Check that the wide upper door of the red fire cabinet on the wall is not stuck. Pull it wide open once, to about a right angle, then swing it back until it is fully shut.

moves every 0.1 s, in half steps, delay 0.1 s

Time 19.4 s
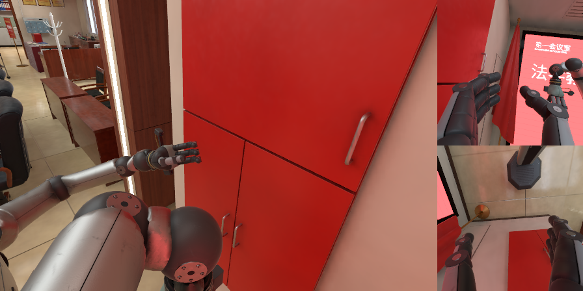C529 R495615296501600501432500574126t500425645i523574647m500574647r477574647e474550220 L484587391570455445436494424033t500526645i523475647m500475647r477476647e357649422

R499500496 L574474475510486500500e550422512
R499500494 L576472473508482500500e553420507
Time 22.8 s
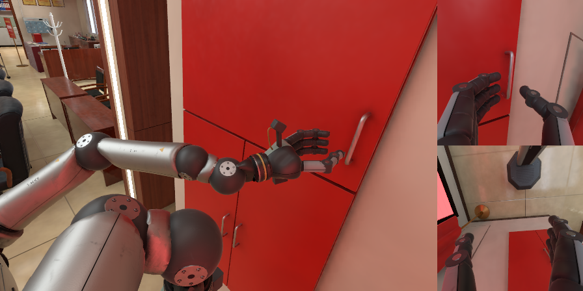C529 R494614295501600501432500574126t500425645i523574647m500574647r477574647e474550220 L563562363595481524524500403033t500526645i523475647m500475647r477476647e423581382

L544490512
L542490510t500499500i500502500m500502500r500502500
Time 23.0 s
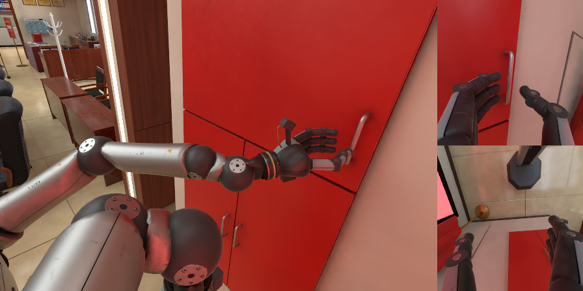C529 R495615295501600501432500574126t500425645i523574647m500574647r477574647e474550220 L570561365596482523523500403033t500526645i523475647m500475647r477476647e428583376

L531490509t500496500i500505500m500505500r500505500
L523490509i500505500m500505500r500505500
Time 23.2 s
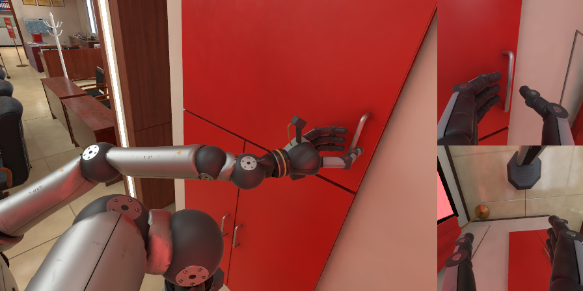C529 R495615295501600501432500574126t500425645i523574647m500574647r477574647e474550220 L574560366596482523523500403031t500526645i523476647m500476647r477477647e430584374

L515492509t500496500i500505500m500505500r500505500
L510494508t500496500i500505500m500505500r500505500
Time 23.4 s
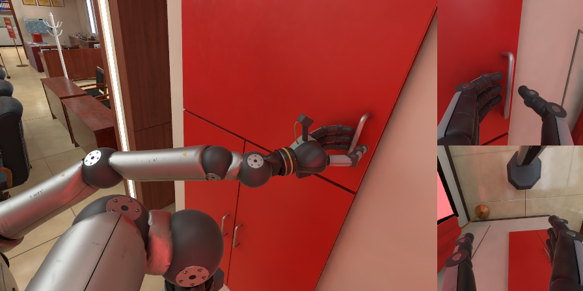C529 R495615295501600501432500574126t500425645i523574647m500574647r477574647e474550220 L577559366596482523523500403025t500523645i523480647m500480647r477480647e432585370

L506496507t500496500i500505500m500505500r500505500
L503496505t500496500i500505500m500505500r500505500
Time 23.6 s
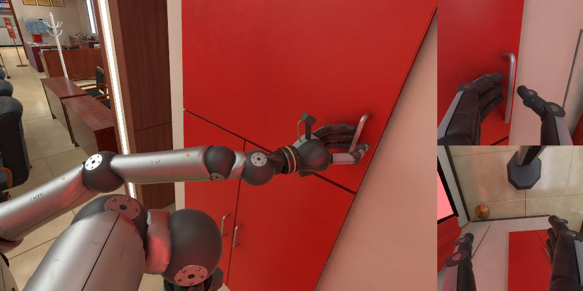C529 R494614295501600501432500574126t500425645i523574647m500574647r477574647e474550220 L579559367596482523523500403019t500520645i523483647m500483647r477484647e435587367

L499496504t500496500i500505500m500505500r500505500
L497498503t500496500i500505500m500505500r500505500
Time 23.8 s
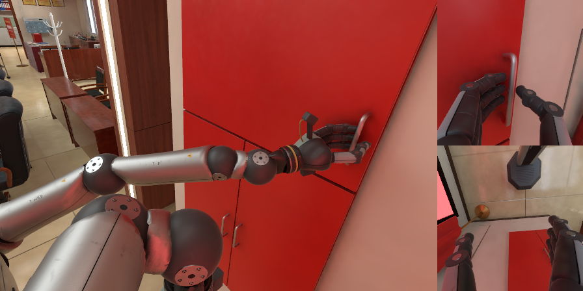C529 R494615295501600501432500574126t500425645i523574647m500574647r477574647e474550220 L579559368596482523523500403015t500519645i523485647m500485647r477486647e435587366

Lt500496500i500505500m500505500r500505500
Lt500496500i500506500m500506500r500506500
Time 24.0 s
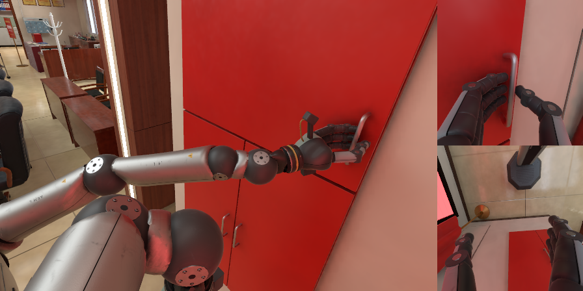C529 R495615295501600501432500574126t500425645i523574647m500574647r477574647e474550220 L579559368596482523523500403009t500516645i523489647m500489647r477489647e435587366

Lt500496500i500506500m500506500r500506500
Lt500496501i500505500m500505500r500505500
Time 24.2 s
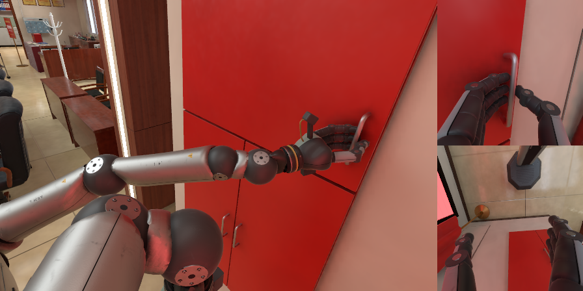C529 R494615295501600501432500574126t500425645i523574647m500574647r477574647e474550220 L579559368596482523523500403005t500514645i523492647m500492647r477492647e435587366

L493498498t500496501
L484498492500502500500t500495500
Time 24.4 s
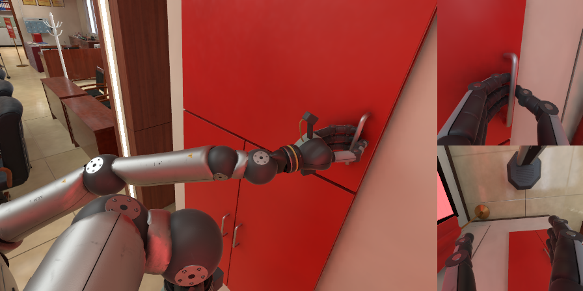C529 R494615295501600501432500574126t500425645i523574647m500574647r477574647e474550220 L579559368596482523523500403000t500512645i523495647m500495647r477495647e435587366

L473496484500504500500t500494500
L463496474500506500500t500493497i500506497m500505498r500504498
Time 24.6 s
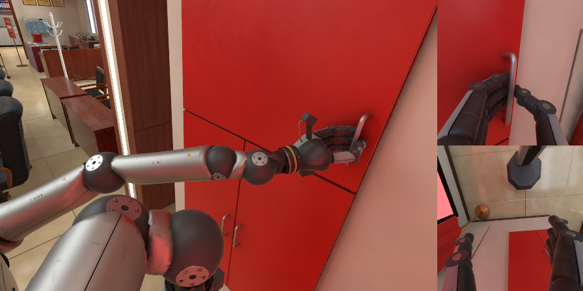C529 R495615295501600501432500574126t500425645i523574647m500574647r477574647e474550220 L578559367596482522522500403000t500510646i523494648m500495647r477496647e434587367

L452496466500508500500t500485492i500511495m500510496r500509496
L440496459500510500500t500477486i500516492m500515493r500513494
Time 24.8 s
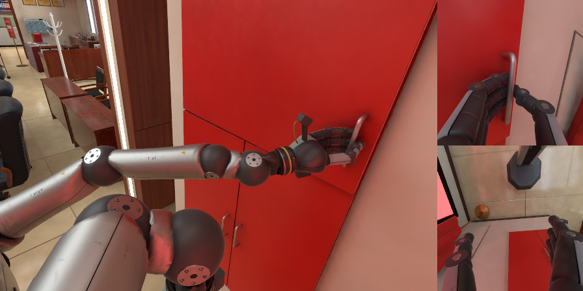C529 R495615295501600501432500574126t500425645i523574647m500574647r477574647e474550220 L575559364596482520520500402000t500508645i523493648m500495647r477498646e432585371

L431496455499512502500t500475483i500517491m500517491r500512493
L423496455499514502500t500475484i500516492m500518491r500509496e457486552
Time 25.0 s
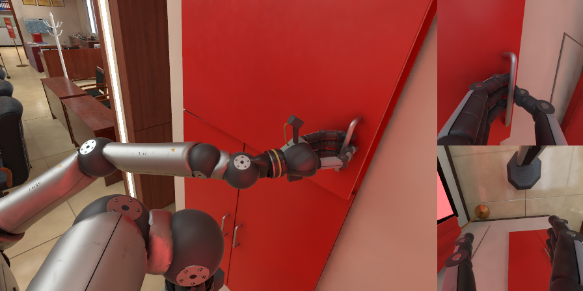C529 R495615295501600501432500574126t500425645i523574647m500574647r477574647e474550220 L568559359597482516516500401000t500506644i523499646m500494647r477505643e427582376

L419496456500514502500i500509496e453492553
L418496461500514502500i500504499e454490547
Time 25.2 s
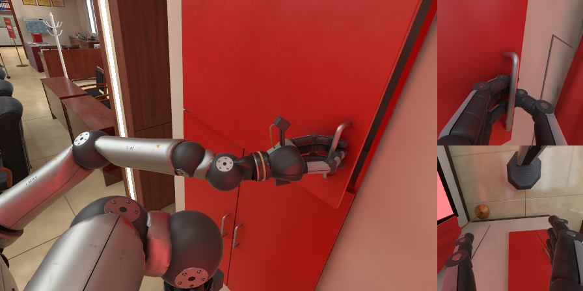C529 R494615294501600501432500574126t500425645i523574647m500574647r477574647e474550220 L560559353598483510511500401000t500504642i523505642m500493647r477510640e422580382

L419496465500514502500t500483490i500503499m500515494
L422496468500514502500t500494497i500501499m500505498r500499500
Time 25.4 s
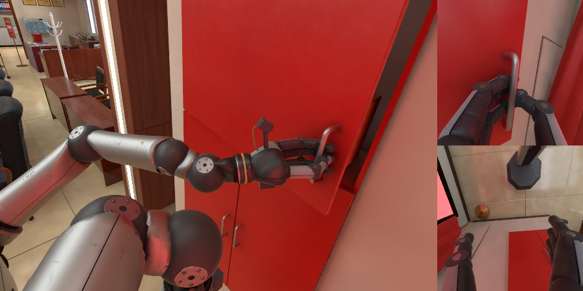C529 R495615295501600501432500574126t500425645i523574647m500574647r477574647e474550220 L549559346599484504504500400000t500504643i523505643m500493648r477511640e414578390

L427496473500514502500t500501500i500500499m500500499
L435496477500512502500i500499499m500499500r500498500
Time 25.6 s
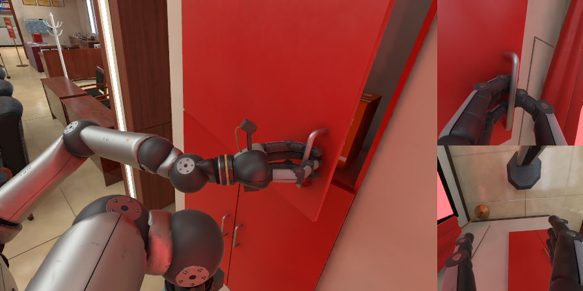C529 R495615295501600501432500574126t500425645i523574647m500574647r477574647e474550220 L544559343599485500500500400000t500505643i523504643m500493648r477511640e412577391

L444498481499510502500t500500499
L455498486i500499500m500499500r500498500
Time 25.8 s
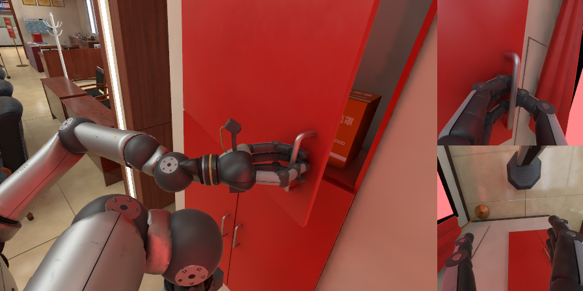C529 R494614295501600501432500574126t500425645i523574647m500574647r477574647e474550220 L537559341599486496496500400000t500507644i523504643m500492647r477510640e407577395

L467498490500504500500t500501499i500497500m500496500r500496500
L482498494500504500500t500506500i500489502m500491500r500488503
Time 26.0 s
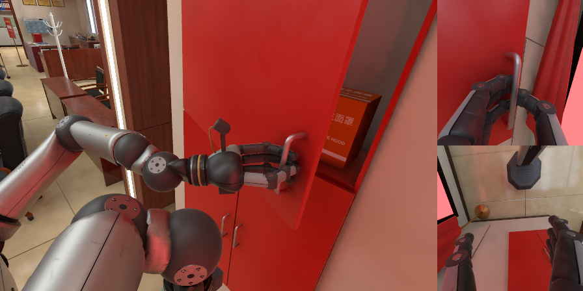C529 R494614295501600501432500574126t500425645i523574647m500574647r477574647e474550220 L532559339599486494494500400000t500508643i523503643m500492647r477508640e404576397

L489498499t500513501i500484503m500487500r500482505
L480502503t500516501i500481503m500484500r500481505
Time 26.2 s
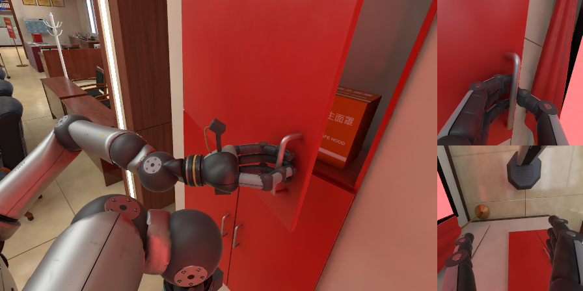C529 R494615295501600501432500574126t500425645i523574647m500574647r477574647e474550220 L531559338599486493493500400009t500513644i523494644m500486647r477499642e403576397

L462506505t500515501i500483502m500482499r500480504
L441512513i500487501m500492499r500483502
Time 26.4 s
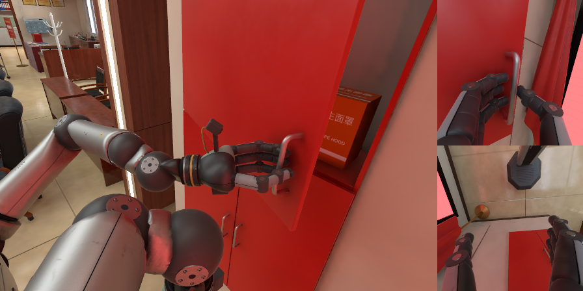C529 R495615295501600501432500574126t500425645i523574647m500574647r477574647e474550220 L529560339599486493493500400024t500520644i523486646m500479647r477490645e402576398

L428518524t500505500m500499500
L421530540497504497500t500501500
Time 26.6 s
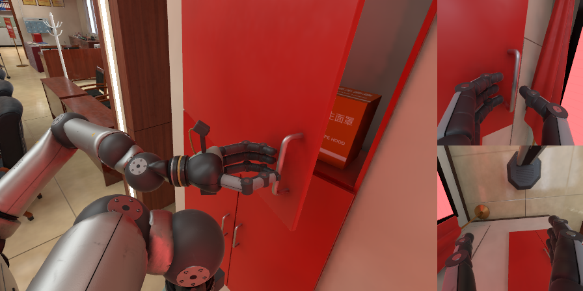C529 R495615295501600501432500574126t500425645i523574647m500574647r477574647e474550220 L522562341599486493493500400036t500526645i523478646m500473646r477480646e398577401

L418542553494508493500t500502500i500496500m500500501r500495500
L422552569489510488500t500505500i500494500m500496500r500493500
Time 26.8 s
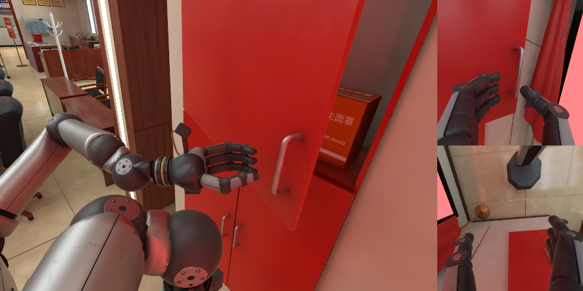C529 R494614295501600501432500574126t500425645i523574647m500574647r477574647e474550220 L511567347598483490490498401035t500527645i523475646m500474646r477476646e386583411

L429558578485514483500m500496500
L436566584483520480500t500503500
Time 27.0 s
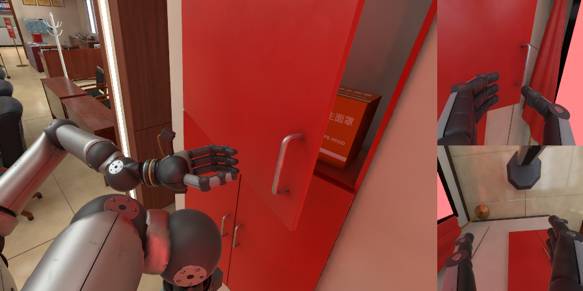C529 R494614295501600501432500574126t500425645i523574647m500574647r477574647e474550220 L504573355597477487485493401041t500530645i523472646m500471646r477471646e377595419

L443566584480524476500
L453568586476526471500e439622528
